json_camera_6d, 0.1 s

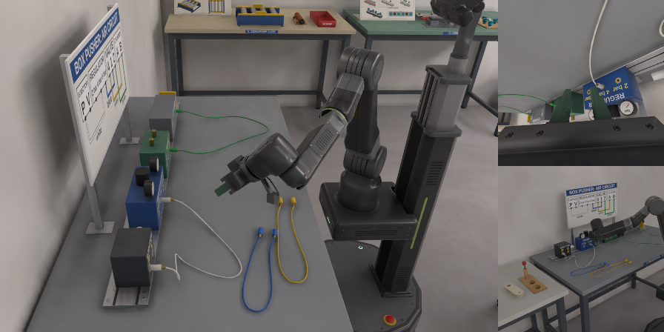R -65 59 1135, -56 39 73, -61 40 -68, 29. Base. Camera 791, 3 -85 -53
{"arm": {"position": [-0.065, 0.059, 1.135], "rotation": [0.560, 0.829, -0.018, -0.611, 0.398, -0.684], "gripper": 0.029}, "base": [0.000, 0.000, 0.000]}

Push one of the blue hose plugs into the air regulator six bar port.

{"arm": {"position": [-0.043, 0.068, 1.125], "rotation": [0.483, 0.869, -0.103, -0.733, 0.338, -0.590], "gripper": 0.029}, "base": [0.000, 0.000, 0.000]}
